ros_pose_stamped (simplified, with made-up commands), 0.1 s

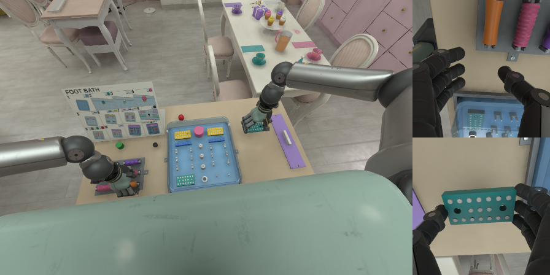R 493 -305 126, 0 0 -100, 0 100 0, 85, tips 0 -53 145, 23 50 146, 0 49 146, -23 49 146. L 287 297 105, -1 0 -100, 100 0 -1, 44, tips 0 32 145, 23 -29 147, 0 -30 147, -23 -29 147. Base. Camera 118 -9 781, 46 -6 -88, -12 -99 0
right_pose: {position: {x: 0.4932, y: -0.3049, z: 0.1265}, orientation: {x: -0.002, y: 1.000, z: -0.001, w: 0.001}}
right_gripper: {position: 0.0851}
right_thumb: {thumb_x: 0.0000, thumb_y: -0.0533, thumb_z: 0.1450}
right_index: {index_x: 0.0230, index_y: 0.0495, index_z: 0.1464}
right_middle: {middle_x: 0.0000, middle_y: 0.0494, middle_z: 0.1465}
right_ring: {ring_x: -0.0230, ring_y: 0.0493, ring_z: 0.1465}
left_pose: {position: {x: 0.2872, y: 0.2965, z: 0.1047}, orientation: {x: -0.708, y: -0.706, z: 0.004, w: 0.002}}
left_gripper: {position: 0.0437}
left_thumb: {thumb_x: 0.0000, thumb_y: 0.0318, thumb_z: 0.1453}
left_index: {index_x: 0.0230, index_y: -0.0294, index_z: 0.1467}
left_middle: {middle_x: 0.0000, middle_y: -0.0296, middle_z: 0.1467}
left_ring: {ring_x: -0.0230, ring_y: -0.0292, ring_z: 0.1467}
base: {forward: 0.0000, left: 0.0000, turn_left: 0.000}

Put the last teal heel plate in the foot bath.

right_pose: {position: {x: 0.4573, y: -0.2674, z: 0.1333}, orientation: {x: -0.002, y: 1.000, z: -0.009, w: 0.000}}
right_gripper: {position: 0.0703}
right_thumb: {thumb_x: 0.0000, thumb_y: -0.0386, thumb_z: 0.1451}
right_index: {index_x: 0.0230, index_y: 0.0415, index_z: 0.1465}
right_middle: {middle_x: 0.0000, middle_y: 0.0414, middle_z: 0.1466}
right_ring: {ring_x: -0.0230, ring_y: 0.0413, ring_z: 0.1465}
left_pose: {position: {x: 0.2972, y: 0.3291, z: 0.0874}, orientation: {x: -0.708, y: -0.706, z: 0.003, w: 0.001}}
left_gripper: {position: 0.0386}
left_thumb: {thumb_x: 0.0000, thumb_y: 0.0283, thumb_z: 0.1448}
left_index: {index_x: 0.0230, index_y: -0.0274, index_z: 0.1467}
left_middle: {middle_x: 0.0000, middle_y: -0.0277, middle_z: 0.1466}
left_ring: {ring_x: -0.0230, ring_y: -0.0272, ring_z: 0.1467}
base: {forward: -0.0002, left: 0.0000, turn_left: 0.000}
